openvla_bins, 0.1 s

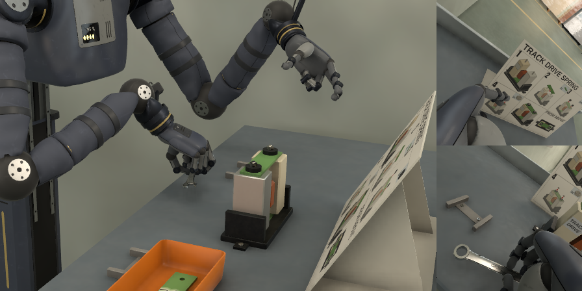R -54 67 1539, 4 89 46, 99 3 -14, 2, tips 18 34 106, 19 57 108, 7 44 64, -10 41 58, -22 41 52. L 191 -136 1438, -23 60 -77, -88 -46 -10, 96, tips 15 12 123, 23 -106 124, 6 -106 125, -10 -40 66, -21 -39 60. Base. Camera 585, 3 -95 -32

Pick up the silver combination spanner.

128 124 122 126 118 119 0 128 128 128 128 128 128 128 128 128 128 128 128 128 128 128 128 128 128 128 128 128 255 128 128 128 128 128 128 128 128 128 128 128 128 128 128 128 128 128 128
